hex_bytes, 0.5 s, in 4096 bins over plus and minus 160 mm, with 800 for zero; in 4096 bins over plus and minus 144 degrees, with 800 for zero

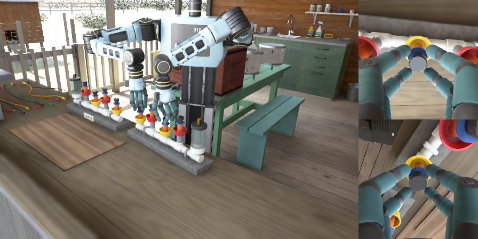R -163 441 1140, 8 100 -1, -15 1 -99, 18, tips 19 -17 131, 19 17 131, -19 17 131, -19 -17 131. L -44 441 1016, 5 100 6, 75 0 -66, 19, tips 19 17 131, 19 -17 131, -19 -17 131, -19 17 131. Base. Camera 1465, 1 40 92, 100 -3 0

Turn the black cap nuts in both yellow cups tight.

80680C7FD8217FD689D5D8008008008008008008008008008008008008038057F8820801685D52800800800800800800800800800800800800800800800
